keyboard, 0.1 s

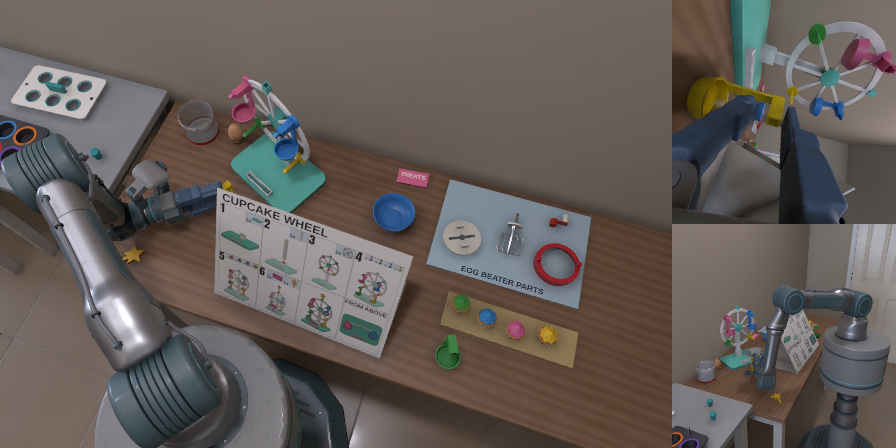R -320 1066 606, 94 0 34, 0 -100 1, 36. Base. Camera 1161, -3 90 43, 100 3 0

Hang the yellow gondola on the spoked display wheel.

> d1 f1 w1 x36
